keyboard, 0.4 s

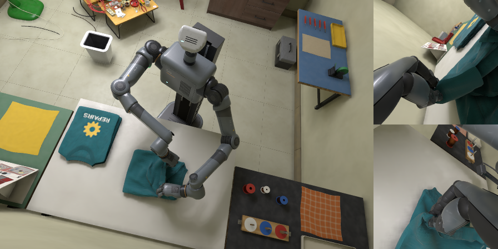R 55 1219 276, -17 98 8, 89 19 -42, 1, tips 15 33 124, 24 49 124, 6 52 125, -13 49 121. L 14 1218 92, -49 85 -17, 87 46 -18, 2, tips 16 -36 124, 24 -54 125, 6 -55 126, -13 -47 121. Base. Camera 1324, 12 92 38, 99 -13 0

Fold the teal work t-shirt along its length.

R> d4 f5 s1 x1 L> d3 f4 s1 j1 x2
